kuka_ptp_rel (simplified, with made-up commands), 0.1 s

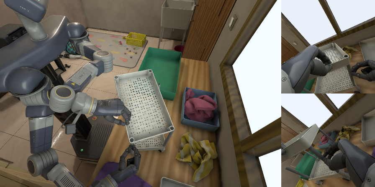R joints 79 47 -59 70 121 -80 6, 491 -329 187, -2 99 -11, 100 1 -4, 0, tips 19 41 122, 26 54 124, 6 53 122, -10 42 56, -22 42 51. L joints -47 97 -79 44 25 -107 93, 459 -274 317, 40 -1 -92, -88 -28 -38, 0, tips 16 -40 123, 19 -53 125, 5 -51 124, -10 -42 56, -22 -42 51. Torso joints 574. Base. Camera 547 -509 788, -7 64 -76, 99 12 1

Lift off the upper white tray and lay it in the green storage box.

L: PTP_REL {A1 -0.01, A2 0.03, A3 0.04, A4 -0.03, A5 0.06, A6 -0.04, A7 -0.09}
L: GRIP(0.2)
